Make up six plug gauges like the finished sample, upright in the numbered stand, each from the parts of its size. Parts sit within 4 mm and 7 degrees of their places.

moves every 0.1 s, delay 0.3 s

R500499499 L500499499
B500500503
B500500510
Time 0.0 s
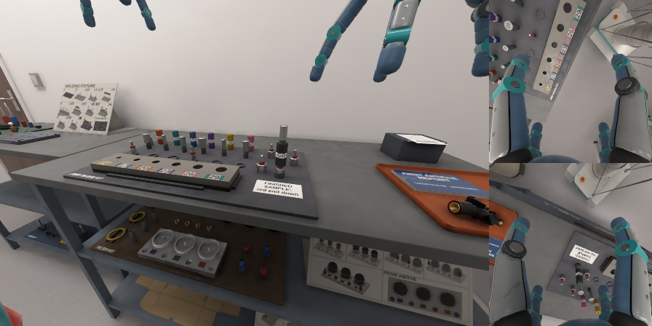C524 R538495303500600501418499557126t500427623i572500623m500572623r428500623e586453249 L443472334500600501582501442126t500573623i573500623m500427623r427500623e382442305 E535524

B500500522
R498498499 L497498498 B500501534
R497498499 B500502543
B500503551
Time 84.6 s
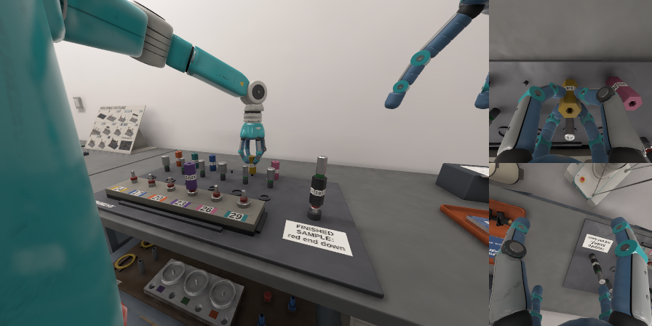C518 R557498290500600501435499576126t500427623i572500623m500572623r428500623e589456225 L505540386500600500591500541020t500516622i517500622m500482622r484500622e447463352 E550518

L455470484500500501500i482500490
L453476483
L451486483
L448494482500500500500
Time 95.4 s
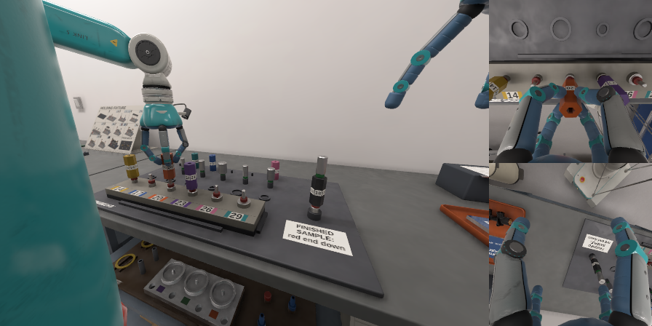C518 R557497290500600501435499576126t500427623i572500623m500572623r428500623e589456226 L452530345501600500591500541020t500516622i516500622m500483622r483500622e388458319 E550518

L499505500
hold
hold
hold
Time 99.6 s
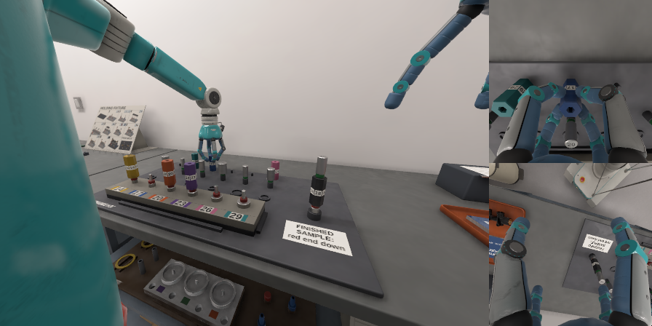C518 R557498290500600501435499576126t500427623i572500623m500572623r428500623e589456226 L467544400499600500591501541023t500518622i518500622m500482622r481500622e428461348 E550518

L500495499t500480488
L500488499
L499482499r528500481
L498478498m500527481
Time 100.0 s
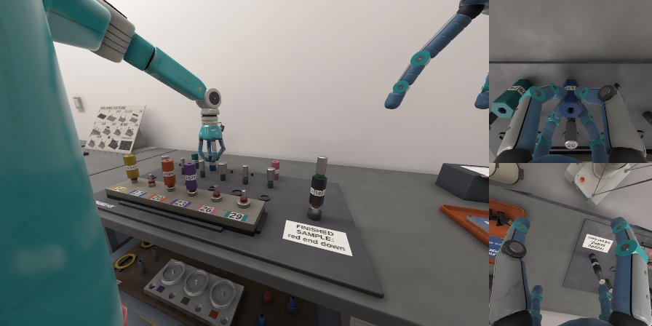C518 R557498290500600501435499576126t500427623i572500623m500572623r428500623e589456225 L467544400499600500591501541019t500516621i516500621m500484621r484500621e428461348 E550518

L496473494
L490466485
L485463476
L479469468
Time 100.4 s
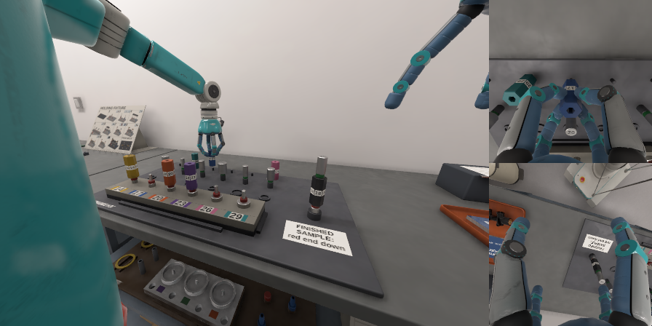C518 R557498290500600501435499576126t500427623i572500623m500572623r428500623e589456226 L467538400500600500591500541019t500516622i516500621m500484621r484500621e426458347 E550518

L475478461
L473488457
L472494455
L471496454e461508467
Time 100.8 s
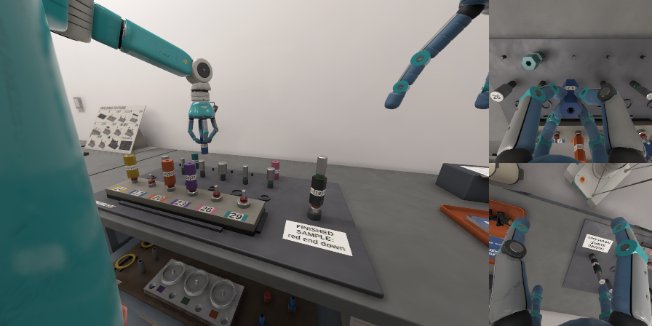C518 R557498290500600501435499576126t500427623i572500623m500572623r428500623e589456226 L461524391500600500591500541019t500516622i516500621m500484621r484500621e413454340 E550518

L471497454e462512464
L472497454e466512462
L474500457e471511462
L478504465499500500500e478509467
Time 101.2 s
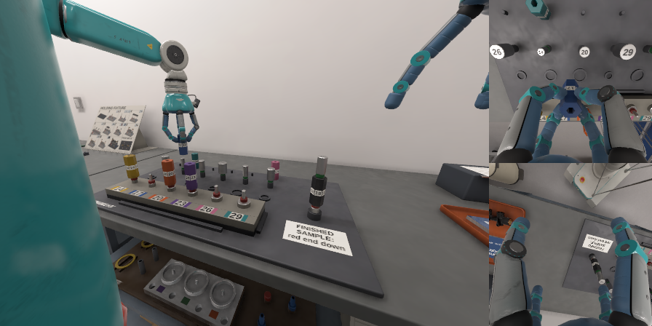C518 R557498290500600500435500576126t500427623i572500623m500572623r428500623e589456226 L450521371500600501591500541019t500516622i516500621m500484621r484500621e395456327 E550518

L484506475e486506476
L492504488e493503488
hold
hold
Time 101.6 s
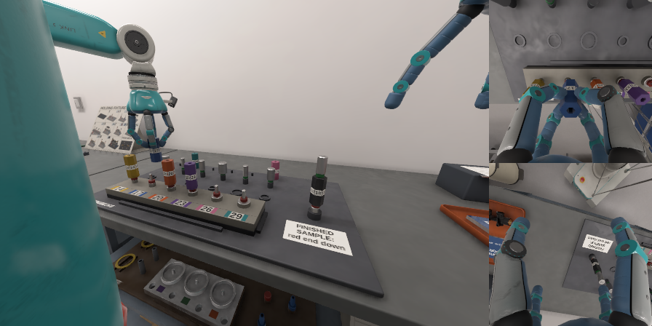C518 R557497290500600500435500576126t500427623i572500623m500572623r428500623e589456226 L439522353500600501591499541019t500516622i516500621m500484621r484500621e382461311 E550518

hold
L499505500
L499511501500499500500
L499510501
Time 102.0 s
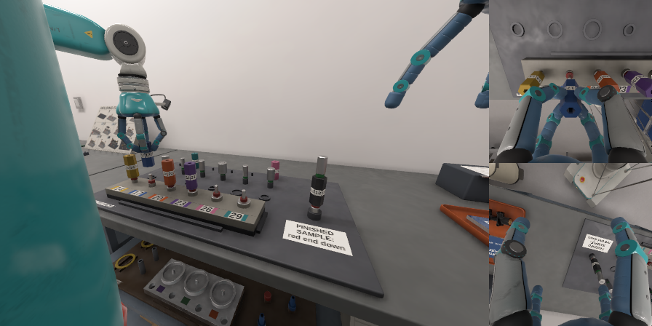C518 R557497290500600501435499576126t500427623i572500623m500572623r428500623e589456226 L437523350500600500591500541019t500516622i516500621m500484621r484500621e380461307 E550518

L499506500
L499503500
L500502500
L500502500
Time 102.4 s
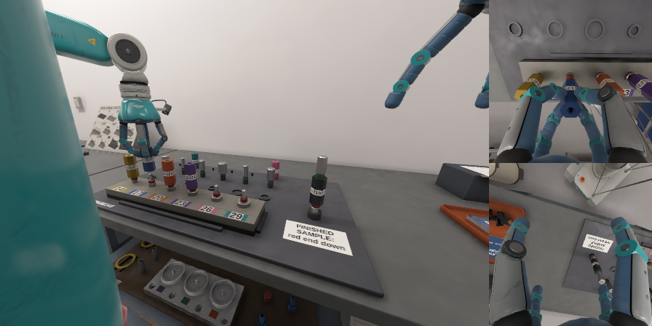C518 R557497290500600501435499576126t500427623i572500623m500572623r428500623e589456226 L437527351500600500591500542019t500516622i516500621m500484621r484500621e380461308 E550518

L500503499
L499505499
L499507500
L500508500
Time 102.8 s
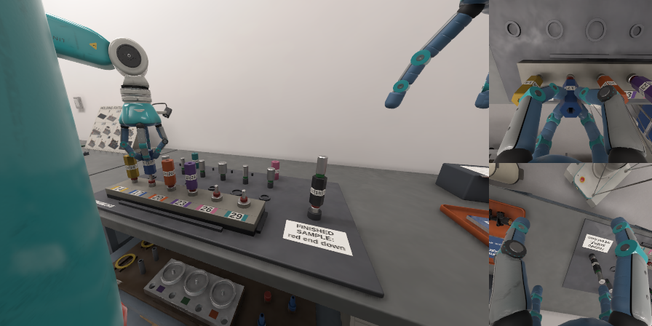C518 R557497290500600501435499576126t500427623i572500623m500572623r428500623e589456226 L437529351500600500591500542019t500516622i516500621m500484621r484500621e381461309 E550518

L500508500
hold
L499501499
hold
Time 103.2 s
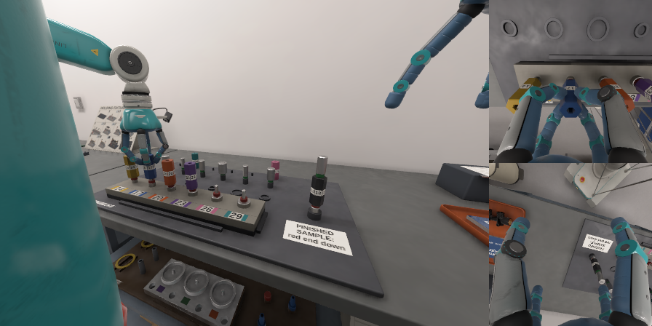C518 R557497290500600501435499576126t500427623i572500623m500572623r428500623e589456226 L437532351500600500591500542019t500516622i516500621m500484621r484500621e381460309 E550518

hold
L500499500t500484491i478500487m500521488r522500487
Lt500494498i492500497m500508497r508500497
Lt500501500i501500500m500499500r499500500
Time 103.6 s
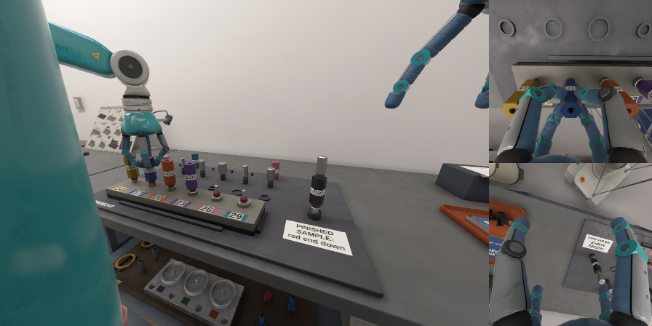C518 R557497290500600501435499576126t500427623i572500623m500572623r428500623e589456226 L437533351500600500591500542019t500516622i516500621m500484621r484500621e381460310 E550518

Lt500502500i502500500m500498500r498500500
Lt500503500i503500500m500497500r497500500
L499499500t500504500i504500500m500497500r497500500
L499497500t500513501i514500501m500486501r487500501
L500494499m500487501
L500485499t500509501r490500501e497504496
L500475502t500504500e496506496
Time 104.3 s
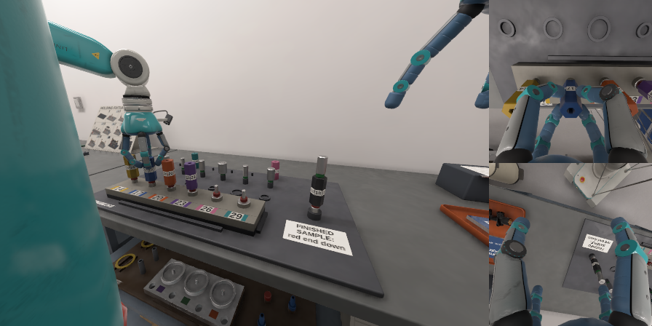C518 R557497290500600501435499576126t500427623i572500623m500572623r428500623e589456226 L437533351500600500591500542026t500520622i519500622m500480622r480500622e381460310 E550518

L503472512t500502500i503500500r497500500e502500505
L506476525e510495517
L509488538m500499500
L511499547500499500500
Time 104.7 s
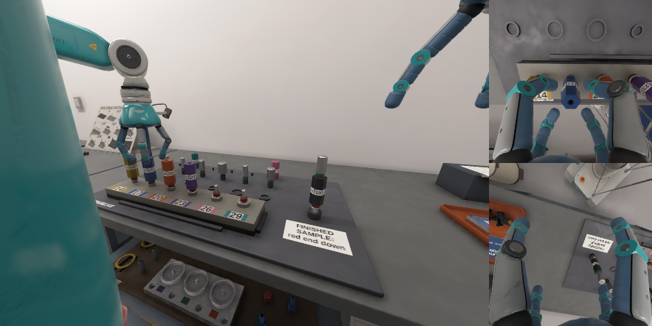C518 R557497290500600501435499576126t500427623i572500623m500572623r428500623e589456226 L437527351500600500591500542050t500532623i532500623m500468623r469500623e380462308 E550518

L511507550
L511511549
L511513549
L511514549501499499500
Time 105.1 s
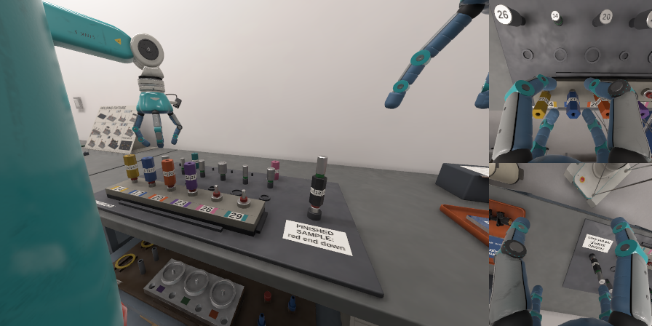C518 R557497290500600501435499576126t500427623i572500623m500572623r428500623e589456226 L441522369500600500590500543052t500533623i533500623m500467623r467500623e391457323 E550518

L511513549
L511513547
L509514540e541504524
L507513530
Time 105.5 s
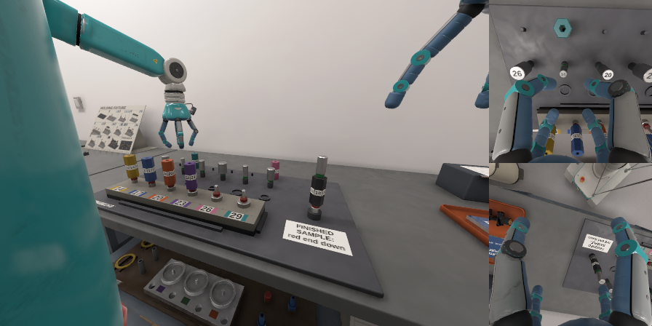C518 R557497290500600501435499576126t500427623i572500623m500572623r428500623e589456226 L445528388500600499590500543053t500533623i533500623m500467623r467500623e403455334 E550518

L504507517
L500502505501499500500
hold
hold
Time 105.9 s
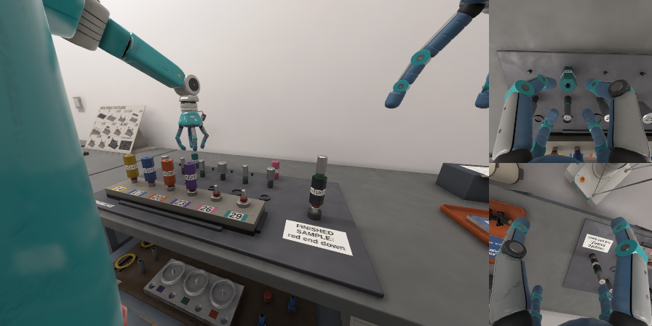C518 R557497290500600501435499576126t500427623i572500623m500572623r428500623e589456225 L449534406500600499590500543053t500533623i533500623m500467623r467500623e420457345 E550518

hold
hold
L498509498500502500500t500492500i492500500m500507500r508500500
L496520497501503500500t500488500i489500500m500511500r511500500
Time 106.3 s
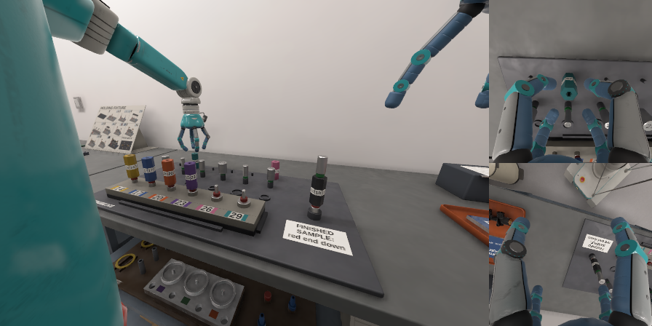C518 R557497290500600501435499576126t500427623i572500623m500572623r428500623e589456226 L449535407500600500590500544053t500533623i533500623m500467623r467500623e422457346 E550518

L497521498501502500500t500488500i489500500m500511500r512500500
L499515500500501500500t500489500i488500500m500511500r512500500
L500507500t500495500i495500500m500504500r505500500
L499501499t500496500i495500500m500504500r505500500
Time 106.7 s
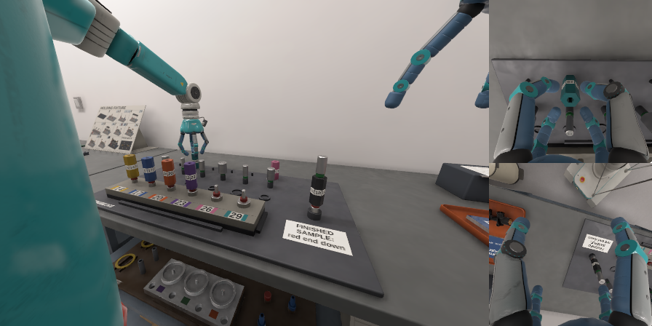C518 R557497290500600501435499576126t500427623i572500623m500572623r428500623e589456225 L448542407500600500591500541034t500523623i525500623m500475623r475500623e422459346 E550518

Lt500498499i498500499m500502499r503500499
Lt500492496i489500495m500511495r511500495
Lt500487493i482500490m500518491r518500490
Lt500486493i481500490m500519490r519500490
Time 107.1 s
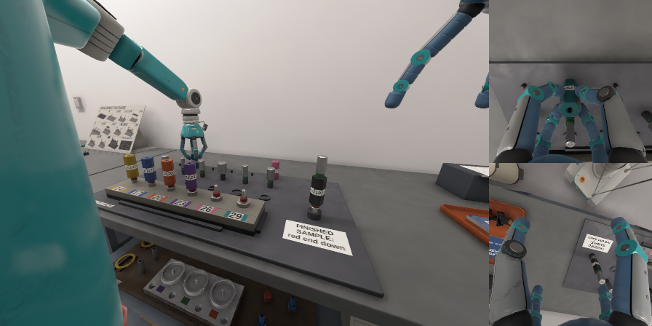C518 R557497290500600501435499576126t500427623i572500623m500572623r428500623e589456226 L448544407500600500591500541024t500517623i519500623m500480623r481500623e423460347 E550518

Li481500490m500519490r519500490
L499494500t500486492i480500489m500520489r520500489
L499488500r519500489
L500482499t500487493i481500490m500519490
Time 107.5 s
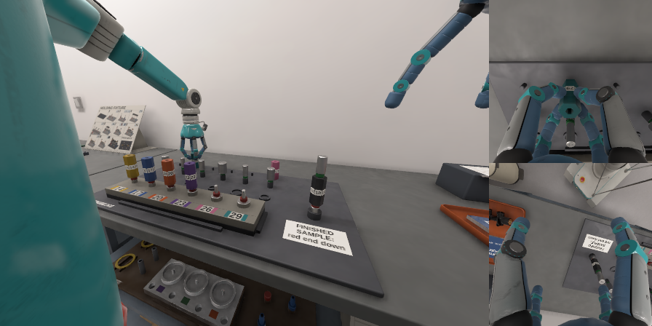C518 R557497290500600501435499576126t500427623i572500623m500572623r428500623e589456226 L448544407500600500591500541020t500515622i517500622m500482622r484500622e423460347 E550518

L501478497r519500490
L505474490
L512471478
L518469469
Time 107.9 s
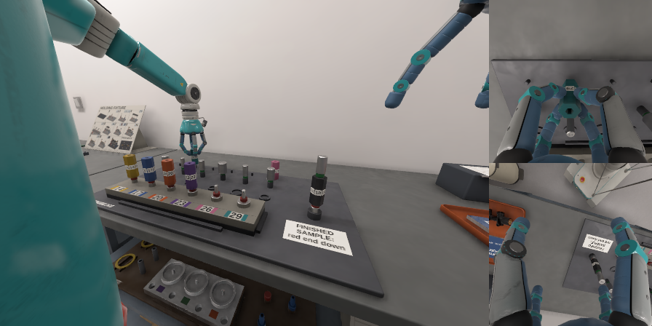C518 R557497290500600501435499576126t500427623i572500623m500572623r428500623e589456226 L449539407500600500591500541020t500515622i517500622m500482622r484500622e421459346 E550518

L520469464
L523476460499500501500
L525486457
L527493455
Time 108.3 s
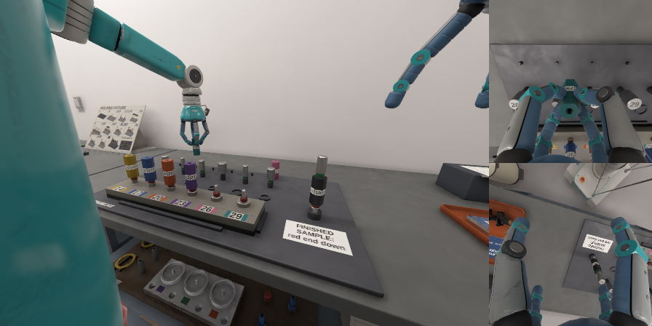C518 R557497290500600501435500576126t500427623i572500623m500572623r428500623e589456226 L455527397500600501591499541020t500515622i517500622m500482622r484500622e415454341 E550518

L526496455
L526497454
L527498455
L528498455e510493504
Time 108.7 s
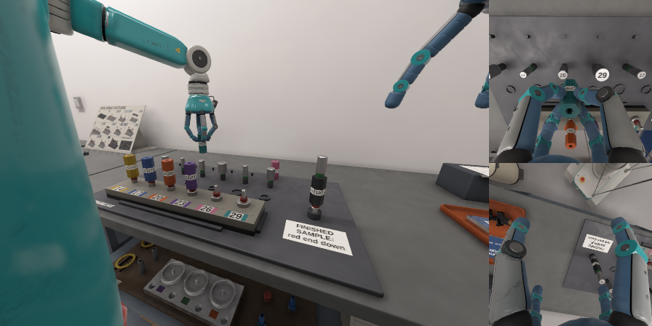C518 R557497290500600500435500576126t500427623i572500623m500572623r428500623e589456226 L466522378500600501591500541020t500515622i517500622m500482622r484500622e409453338 E550518

L527497455
L527497454500500500500
L526498454
L526498455
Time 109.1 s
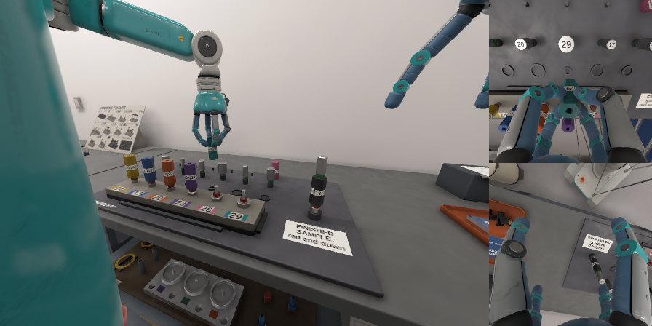C518 R557498290500600501435499576126t500427623i572500623m500572623r428500623e589456226 L480521356500600501591499541020t500515622i517500622m500482622r484500622e412451339 E550518

L527498455499500501500e533488509
L525501459
L520505467500500500500
L512506478
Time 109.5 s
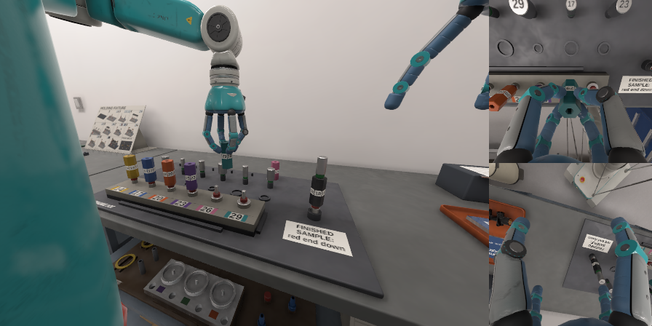C518 R557498290500600501435500576126t500427623i572500623m500572623r428500623e589456226 L491521339500600501591500541020t500515622i517500622m500482622r484500622e420449342 E550518

L504503491
hold
L499498499
hold
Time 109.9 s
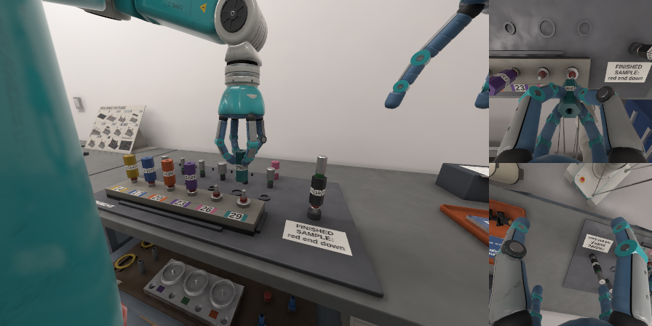C518 R557497290500600501435499576126t500427623i572500623m500572623r428500623e589456226 L498523327500600500591500541020t500515622i517500622m500482622r484500622e433445345 E550518

L501501500
L503507502499501501500
L503510502
L502508501
L500504500
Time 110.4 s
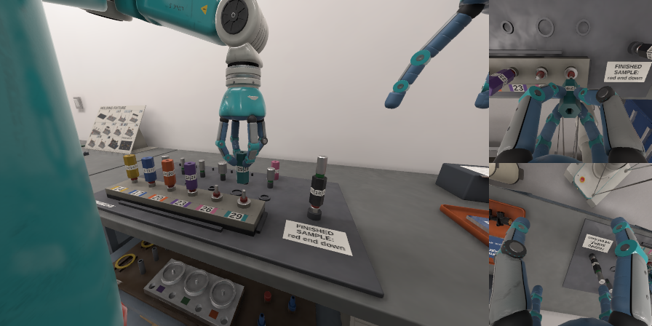C518 R557497290500600501435499576126t500427623i572500623m500572623r428500623e589456226 L499524327500600500591500541020t500515622i517500622m500482622r484500622e434445345 E550518

L499502499
L499502499
L499502499
L500504499
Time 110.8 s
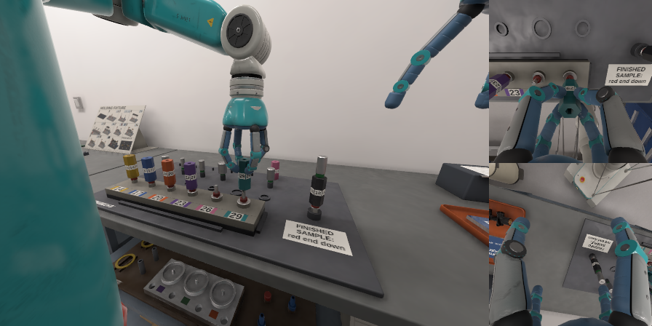C518 R557497290500600501435499576126t500427623i572500623m500572623r428500623e589456226 L499528328499600499592501540020t500515622i517500622m500482622r484500622e436446346 E550518

L500506499
L499508500
L499508500
L500506499
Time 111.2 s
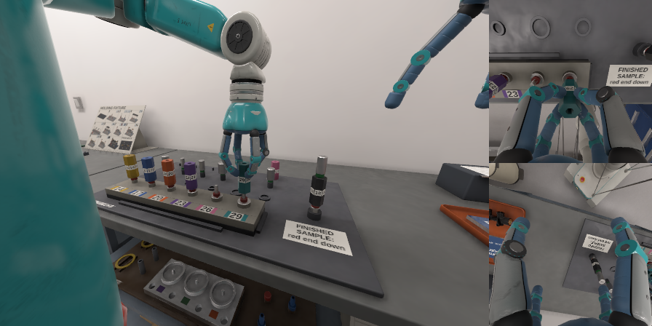C518 R557497290500600501435499576126t500427623i572500623m500572623r428500623e589456226 L500530327499600499592502540020t500515622i517500622m500482622r484500622e437447346 E550518

L500502499
hold
hold
Lt500491495i486500493m500514493r514500493
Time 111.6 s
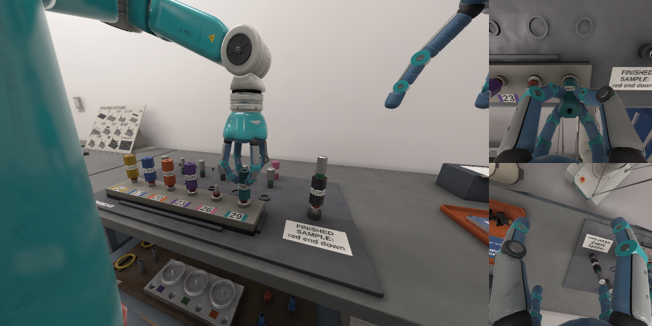C518 R557497290500600501435499576126t500427623i572500623m500572623r428500623e589456226 L500533327499600499592501540020t500515622i517500622m500482622r484500622e438449347 E550518

Lt500497499i495500498m500505498r505500498
L499498500t500501500i501500500m500499500r499500500
Lt500502500i502500500m500498500r498500500
Lt500503500i503500500m500497500r497500500
Lt500504500i504500500m500496500r496500500
L500498499t500513500i513500500m500487500r487500500
L500495499t500514501i512500501m500488501r487500501
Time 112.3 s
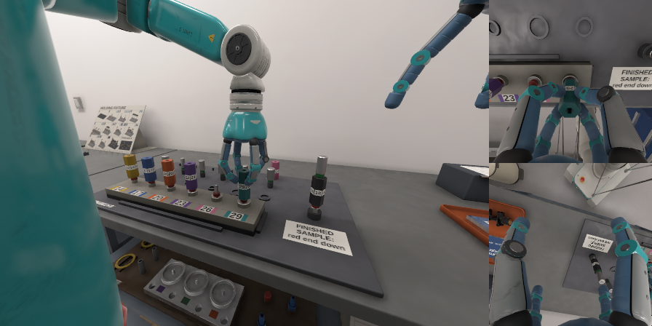C518 R557497290500600501435499576126t500427623i572500623m500572623r428500623e589456226 L499533328499600499592501540024t500518623i519500622m500480622r482500622e438449347 E550518

L500484499i510500501e498491496
L500474501t500505500
L504472510r497500500
L510476523
